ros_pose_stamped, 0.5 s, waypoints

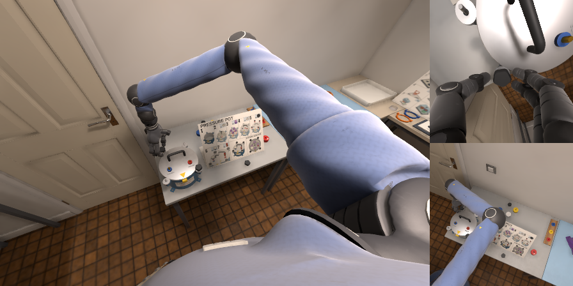R 765 83 167, 0 1 -100, -89 46 0, 44, tips 0 -34 176, 15 32 178, -15 33 178. Base. Head -19 50. Camera 131 -28 904, 60 -21 -77, -33 -95 0
pose: {position: {x: 0.7650, y: 0.0831, z: 0.1673}, orientation: {x: -0.519, y: 0.855, z: 0.002, w: 0.003}}
gripper: {position: 0.0441}
thumb: {thumb_x: 0.0000, thumb_y: -0.0341, thumb_z: 0.1761}
index: {index_x: 0.0152, index_y: 0.0321, index_z: 0.1776}
middle: {middle_x: -0.0152, middle_y: 0.0327, middle_z: 0.1782}
base: {forward: 0.0000, left: 0.0000, turn_left: 0.000}
head: {pan: -0.331, tilt: 0.878}

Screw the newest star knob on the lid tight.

pose: {position: {x: 0.7651, y: 0.0843, z: 0.1677}, orientation: {x: -0.870, y: 0.493, z: 0.001, w: 0.004}}
gripper: {position: 0.0436}
thumb: {thumb_x: 0.0000, thumb_y: -0.0340, thumb_z: 0.1761}
index: {index_x: 0.0152, index_y: 0.0322, index_z: 0.1775}
middle: {middle_x: -0.0152, middle_y: 0.0319, middle_z: 0.1783}
head: {pan: -0.330, tilt: 0.878}
